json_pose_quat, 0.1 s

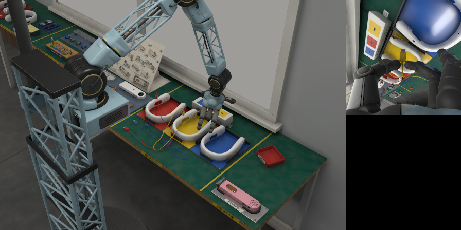R 656 -130 163, 14 28 -95, -83 -50 -27, 8, tips 0 -18 159, 30 94 176, 0 13 161, -30 94 176. Base. Camera -637 -1230 1489, 54 57 -62, 73 -68 0
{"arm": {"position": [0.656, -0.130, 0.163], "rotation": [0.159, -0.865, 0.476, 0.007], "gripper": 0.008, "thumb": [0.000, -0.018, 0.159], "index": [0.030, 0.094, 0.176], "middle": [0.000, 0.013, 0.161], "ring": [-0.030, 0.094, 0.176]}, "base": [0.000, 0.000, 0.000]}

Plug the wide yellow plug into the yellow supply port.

{"arm": {"position": [0.678, -0.121, 0.161], "rotation": [0.142, -0.910, 0.389, 0.032], "gripper": 0.000, "thumb": [0.000, -0.010, 0.154], "index": [0.030, 0.095, 0.176], "middle": [0.000, 0.000, 0.153]}}
